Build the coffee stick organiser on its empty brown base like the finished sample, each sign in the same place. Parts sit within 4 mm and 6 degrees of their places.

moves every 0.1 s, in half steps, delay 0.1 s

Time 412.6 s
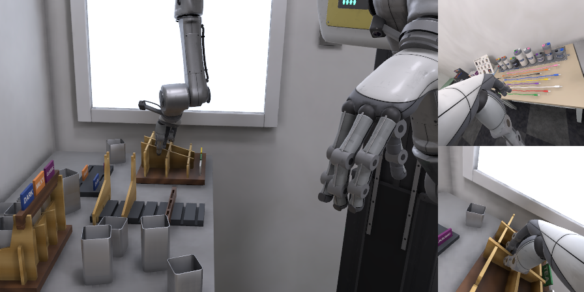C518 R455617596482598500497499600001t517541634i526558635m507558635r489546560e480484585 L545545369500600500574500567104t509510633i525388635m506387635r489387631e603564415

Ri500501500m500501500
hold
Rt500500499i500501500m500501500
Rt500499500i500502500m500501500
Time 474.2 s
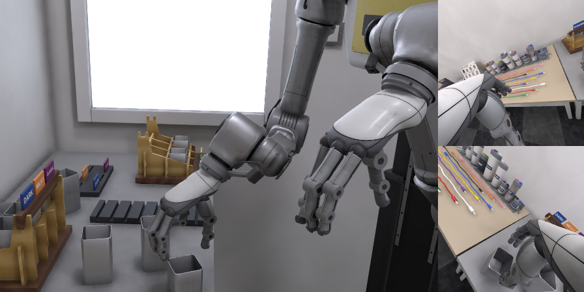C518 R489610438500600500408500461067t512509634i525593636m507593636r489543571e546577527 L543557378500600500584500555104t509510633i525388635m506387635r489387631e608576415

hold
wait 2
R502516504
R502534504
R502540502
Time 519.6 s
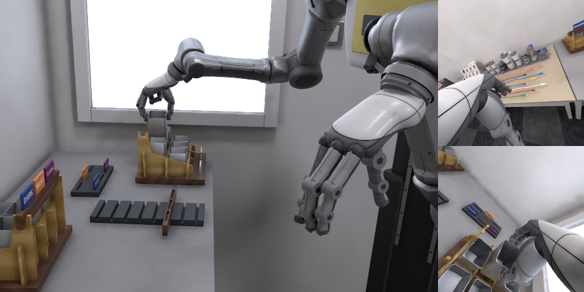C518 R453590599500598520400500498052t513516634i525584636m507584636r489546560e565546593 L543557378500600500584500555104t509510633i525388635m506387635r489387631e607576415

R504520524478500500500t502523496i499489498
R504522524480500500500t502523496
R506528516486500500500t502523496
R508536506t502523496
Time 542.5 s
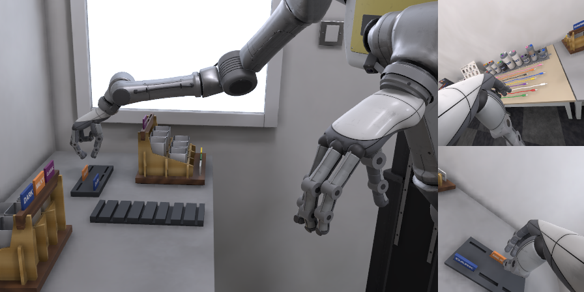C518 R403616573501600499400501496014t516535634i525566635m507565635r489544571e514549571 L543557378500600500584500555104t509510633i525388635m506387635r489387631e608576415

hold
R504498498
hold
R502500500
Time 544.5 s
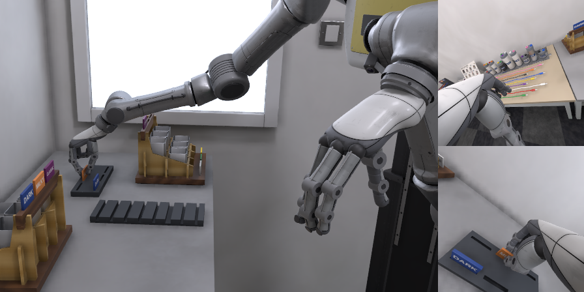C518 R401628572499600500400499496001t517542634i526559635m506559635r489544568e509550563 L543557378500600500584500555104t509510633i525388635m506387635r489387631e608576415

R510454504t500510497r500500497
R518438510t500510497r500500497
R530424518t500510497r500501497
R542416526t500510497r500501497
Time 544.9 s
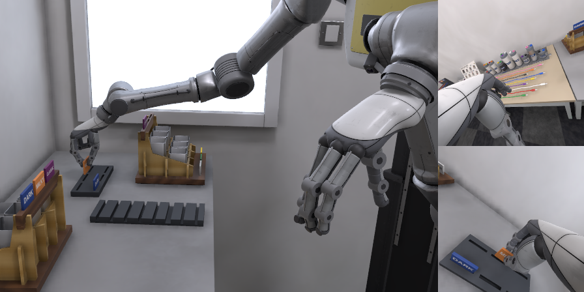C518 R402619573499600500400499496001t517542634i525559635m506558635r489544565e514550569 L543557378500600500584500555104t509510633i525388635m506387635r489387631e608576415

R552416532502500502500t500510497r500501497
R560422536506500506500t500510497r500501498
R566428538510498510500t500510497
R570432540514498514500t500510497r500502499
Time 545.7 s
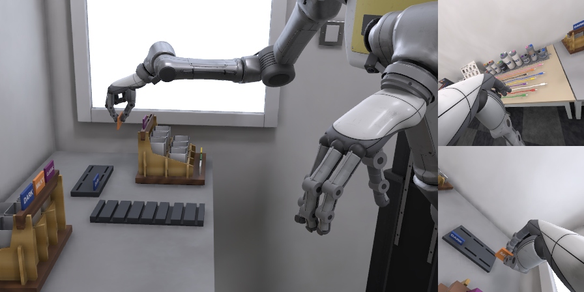C518 R427587590485598514401486494001t517542634i526559635m506559635r489547560e547545592 L543557378500600500584500555104t509510633i525388635m506387635r489387631e608576415

R576460546518498516500t499509497
R570476542516498514500t499510497m500495498
R552502530512498510500t499510497
R530522518506500506500t499509497
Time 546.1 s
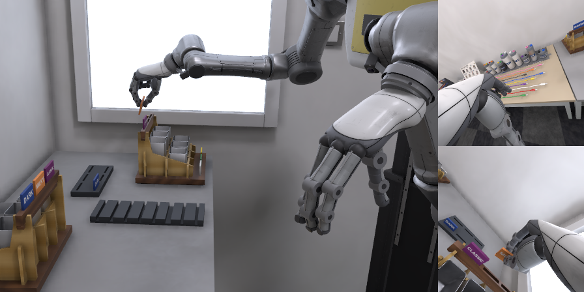C518 R442578601473593526404475490001t517542634i526559635m506559635r489547560e567543596 L543557378500600500584500555104t509510633i525388635m506387635r489387631e608576415

R514520508t499510496
R506508502502500500500t499510496
Rt499509496
Rt499509497
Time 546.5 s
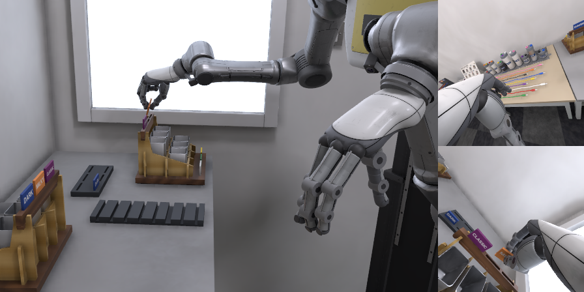C518 R446582603471591529404473489001t517542634i526559635m507559635r489547560e572545594 L543557378500600500584500555104t509510633i525388635m506387635r489387631e608576415

Rt499509497
Rt499510497
R502502500500498502500t499510497
R502508500502494502500t499510497
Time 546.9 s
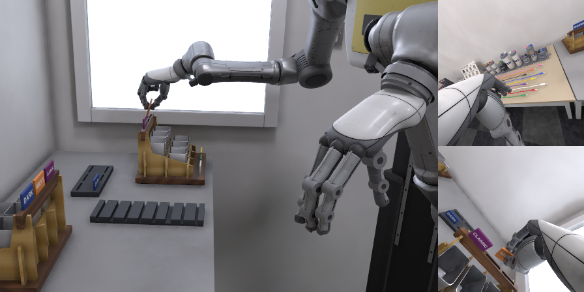C518 R446582603471591529404473489001t517542634i525559635m507558635r489547560e572545593 L543557378500600500584500555104t509510633i525388635m506387635r489387631e608576415

R502512500502492502500t499510497
R502514498t499510497
R502512496t499510497
R504508496t498510497
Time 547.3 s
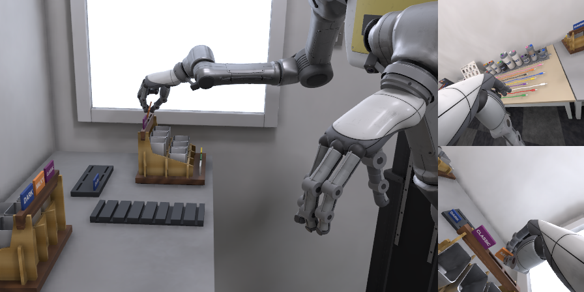C518 R446585603469590529405472485001t517542634i525559635m507558635r489547560e573545594 L543557378500600500584500555104t509510633i525388635m506387635r489387631e608576415

R504504496502500498500t498510497
R504500496502502494500t498510497
R500500496496504488500t498510496
R496500496490506478500t498510496
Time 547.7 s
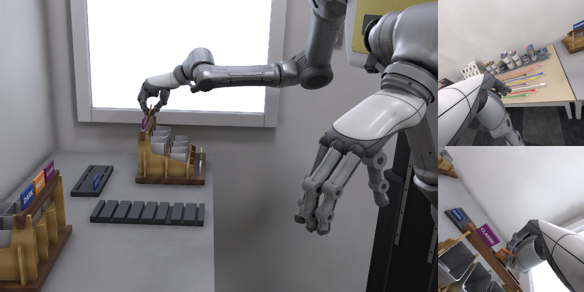C518 R446586603471591530405474485001t517542634i525559635m507558635r489547560e572546593 L543557378500600500584500555104t509510633i525388635m506387635r489387631e608576415

R492500498486508470500t498510496
R488500500482508468500t498509497e438454538
R492500504476504476500t498509497e450460530
R498500506472500488500t498509497
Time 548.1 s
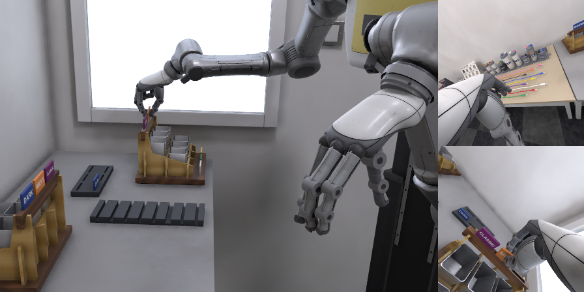C518 R445588602491597521401492492001t517542634i525559635m507558635r489547560e562538600 L543557378500600500584500555104t509510633i525388635m506387635r489387631e607576415

R502500508472500496500t498510497
R504504508480500500500t498510497
R502504506488500502500t498510497
R502504502t498510497
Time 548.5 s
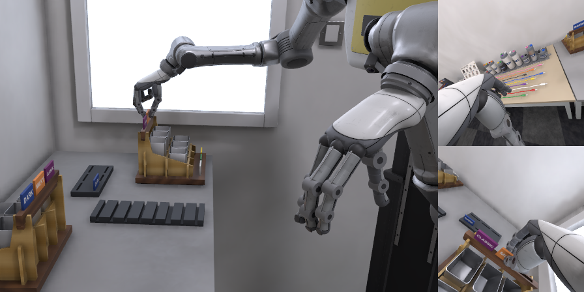C518 R445589603497600502400497493001t517542634i525559635m507558635r489547560e559533603 L543557378500600500584500555104t509510633i525388635m506387635r489387631e607576415

R502502502t498510497
Rt498509497
Rt498509497
Rt497509497
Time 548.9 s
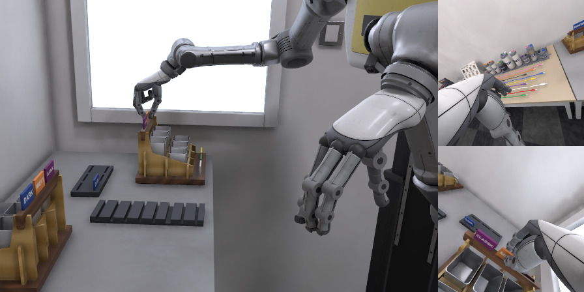C518 R444590603496600500400496493001t517542634i525559635m507558635r489547560e559533603 L543557378500600500584500555104t509510633i525388635m506387635r489387631e607576415

Rt497509497
Rt499505498i499498499m500498499
R502500498t500501500i500500501m500499500
Rt500499500i500501500m500501500
hold
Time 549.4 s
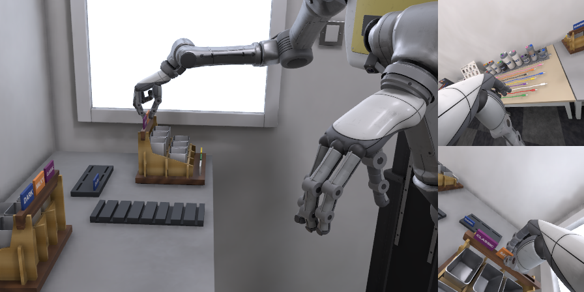C518 R444590603496600500400496493002t517541634i525560635m507559635r489547560e559533603 L543557378500600500584500555104t509510633i525388635m506387635r489387631e607576415

Rt500499500i500501500m500501500
Rt500499500i500502500m500502500
Rt500497500i500503500m500503500
Rm500503500r500500501
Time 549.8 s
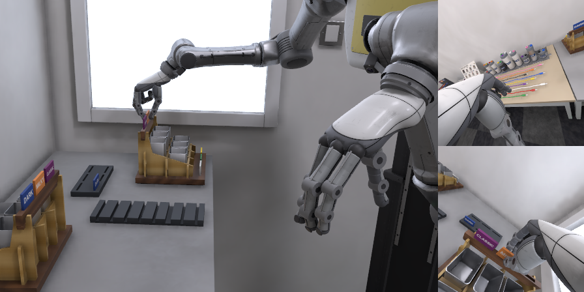C518 R444590603496600500400496493005t517539634i525561635m507560635r489547560e559533603 L543557378500600500584500555104t509510633i525388635m506387635r489387631e607576415

Ri500502500m500503500r500498505
Rr500499505
R504490500i500501500r500499506
R504476500m500501500r500499505
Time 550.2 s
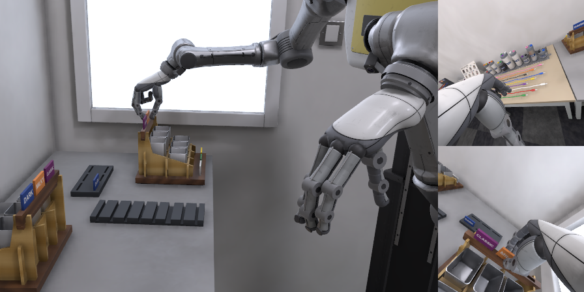C518 R444590603496600500400496493011t516537634i525564635m507564635r489546564e559533603 L543557378500600500584500555104t509510633i525388635m506387635r489387631e607576415

R500456496t500498500i500502500m500502500r500498505
R494438488
R482440468t500499500r500499502
R464464440500502498500
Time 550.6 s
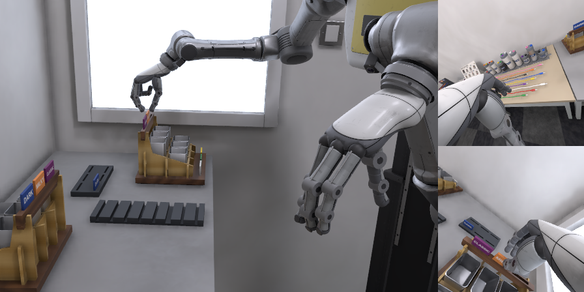C518 R444582602496600500400496493014t516536634i525565635m507566635r489544570e559530605 L543557378500600500584500555104t509510633i525388635m506387635r489387631e607576415

R452496422
R448524418
R452544422500502500500
R454554426
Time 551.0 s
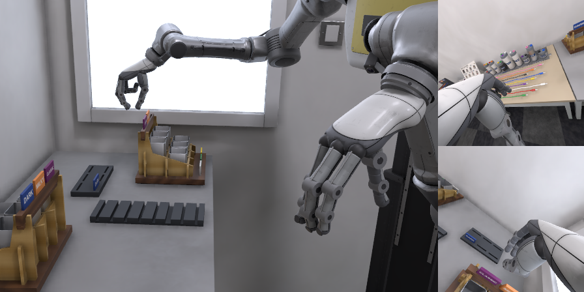C518 R434580587497600500400497494014t516535634i525566635m507566635r489543571e548534601 L543557378500600500584500555104t509510633i525388635m506387635r489387631e607576415

R456558428498502500500
R458560430
R460564432500500500500
R462570434
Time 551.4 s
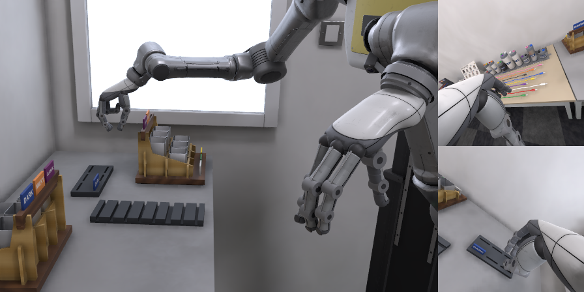C518 R424593571498600500400498496014t516535634i525566635m507566635r489543571e536544590 L543557378500600500584500555104t509510633i525388635m506387635r489387631e607576415

R466570442500502500500
R472572452
R480566466
R492554482
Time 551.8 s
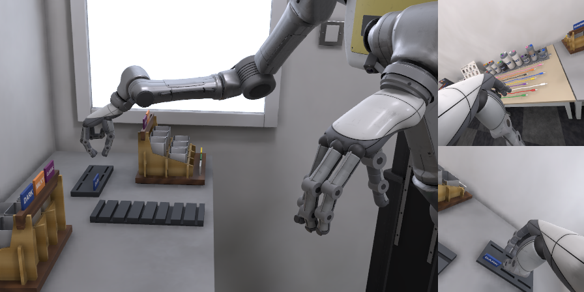C518 R415610558500600500400500496014t516535634i525566635m507566635r489543571e527553576 L543557378500600500584500555104t509510633i525388635m506387635r489387631e607576415

R500534492
R502514498
hold
hold
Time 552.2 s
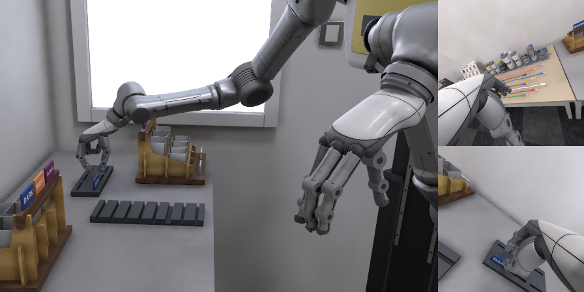C518 R414618555499600500400499496014t516535634i525566635m507566635r489543571e526556571 L543557378500600500584500555104t509510633i525388635m506387635r489387631e607576415

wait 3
R504496502
hold
R502496500
hold
